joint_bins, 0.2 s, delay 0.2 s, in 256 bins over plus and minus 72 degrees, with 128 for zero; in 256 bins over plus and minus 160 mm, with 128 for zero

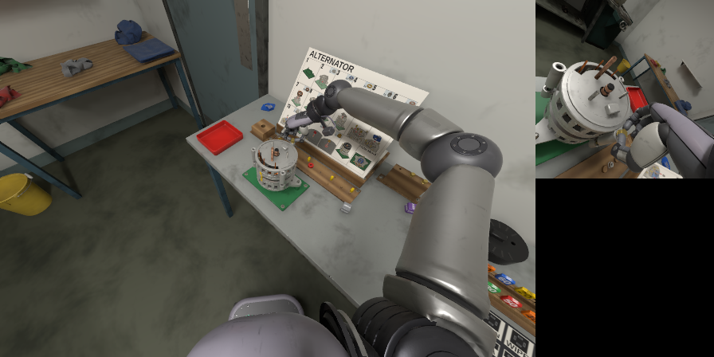R joints 108 41 61 70 -42 -55 -56, 592 -142 156, 0 -2 -100, 38 92 -2, 1, tips 15 32 90, 15 53 91, 6 37 58, -8 34 52. Torso joints 809. Base. Head -6 54. Camera 124 -8 612, 58 -6 -81, -10 -100 0

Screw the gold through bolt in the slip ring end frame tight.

147 107 98 139 116 148 187 0 128 128 128 128 128 128 128 128 128 128 128 127 128 128 128 128 128 128
